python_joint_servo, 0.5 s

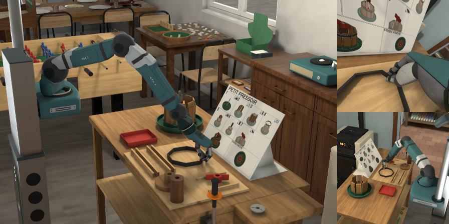R joints 40 62 83 0 13, 581 -405 888, 6 12 -99, 64 -77 -5, 0, tips 16 39 124, 22 52 126, 4 53 124. Torso joints 755. Base. Camera -367 -2143 1882, 38 85 -37, 91 -41 0
arm.servo_j([0.695, 1.076, 1.454, 0.009, 0.230])
arm.gripper.move(0.000)
arm.move_thumb(0.016, 0.039, 0.124)
arm.move_index(0.022, 0.052, 0.126)
arm.move_middle(0.004, 0.053, 0.124)
torso.move(0.755)
base.move(0.000, 0.000, 0.000)

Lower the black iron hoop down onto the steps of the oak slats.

arm.servo_j([0.694, 0.975, 1.499, 0.065, 0.229])
arm.move_thumb(0.020, 0.075, 0.105)
arm.move_index(0.018, 0.027, 0.113)
arm.move_middle(0.004, 0.043, 0.119)
